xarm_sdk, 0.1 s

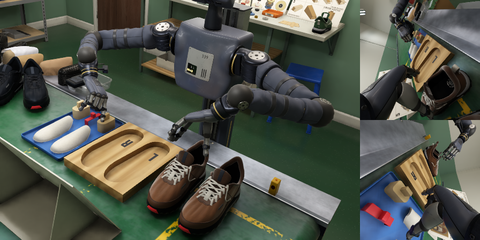R 531 -188 886, 48 1 -88, -2 100 0, 72, tips 15 -12 123, 16 105 124, 6 43 74, -10 40 66, -21 39 60. L 521 257 957, 41 1 -91, -2 100 0, 96, tips 15 12 123, 21 -106 124, 4 -106 125, -13 -107 122, -28 -104 102. Base. Camera 1322 759 1608, -71 -49 -51, -61 79 9
right.set_servo_cartesian([531.3, -187.7, 886.5, 179.7, 28.5, -179.0])
right.set_gripper_position(634)
right.move_thumb(15.1, -12.3, 123.0)
right.move_index(15.5, 105.5, 123.8)
right.move_middle(5.9, 43.2, 74.0)
right.move_ring(-10.0, 40.5, 66.1)
right.move_little(-21.4, 39.1, 59.8)
left.set_servo_cartesian([520.9, 256.9, 956.9, -179.9, 24.5, -178.8])
left.set_gripper_position(850)
left.move_thumb(15.1, 12.0, 123.1)
left.move_index(21.1, -105.7, 124.2)
left.move_middle(4.0, -106.2, 125.3)
left.move_ring(-12.5, -106.9, 121.5)
left.move_little(-28.1, -104.4, 102.2)
base.move(0.0, 0.0, 0.0)

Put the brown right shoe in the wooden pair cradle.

right.set_servo_cartesian([531.6, -187.5, 886.3, 179.7, 28.5, -179.0])
right.set_gripper_position(633)
right.move_thumb(14.9, -11.9, 123.1)
right.move_index(15.7, 105.6, 124.2)
right.move_middle(5.9, 43.2, 73.9)
right.move_ring(-10.1, 40.6, 65.9)
right.move_little(-20.6, 38.3, 60.0)
left.set_servo_cartesian([535.1, 258.1, 928.7, -179.9, 24.4, -178.8])
base.move(-0.1, 0.0, 0.0)
